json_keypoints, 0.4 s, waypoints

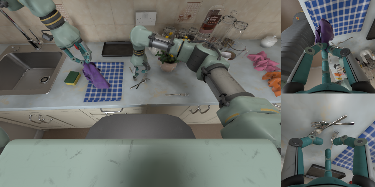R 540 10 978, -1 1 -100, -3 100 1, 29, tips 0 -23 133, 19 11 133, -20 11 133. L 455 241 1159, 0 -21 -98, 94 33 -7, 2, tips 0 3 145, 11 -4 148, 0 -12 142. Base. Head 0 60. Camera 94 2 1485, 50 0 -87, 0 -100 0
{"right": {"points": [540.9, 9.8, 1097.5, 540.9, -14.2, 977.4, 539.4, 35.2, 977.7], "thumb": [0.0, -23.2, 132.9], "index": [19.4, 11.2, 132.6], "middle": [-19.6, 11.1, 132.8]}, "left": {"points": [455.5, 265.6, 1276.9, 465.7, 244.4, 1158.7, 445.3, 237.1, 1160.3], "thumb": [0.0, 3.0, 145.4], "index": [11.4, -3.7, 148.3], "middle": [-0.5, -11.6, 141.7]}, "base": [0.0, 0.0, 0.000], "head": [-0.002, 1.046]}

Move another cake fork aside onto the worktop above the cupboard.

{"right": {"points": [565.7, 39.4, 1085.1, 571.0, 15.5, 965.1, 560.1, 63.9, 965.2], "thumb": [0.0, -23.0, 132.9], "index": [20.1, 10.8, 132.6], "middle": [-20.1, 10.9, 132.8]}, "left": {"points": [455.5, 265.5, 1277.0, 485.8, 251.4, 1157.3, 425.1, 230.0, 1161.8], "thumb": [0.0, -28.5, 120.1], "index": [-31.0, 18.2, 105.6], "middle": [24.0, 13.9, 113.4]}, "base": [-0.1, 0.0, 0.000]}
